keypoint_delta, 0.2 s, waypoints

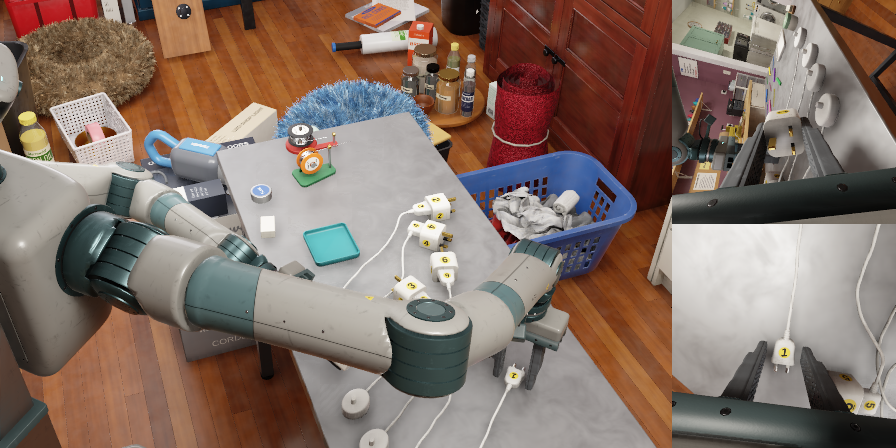R 281 1135 916, 0 100 0, -87 0 50, 47. L -9 1061 913, 75 27 -60, -44 89 -15, 44. Camera 1151, -2 65 76, 100 2 0

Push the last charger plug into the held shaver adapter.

R500502500500499500500499500 L500500500505489502494511498
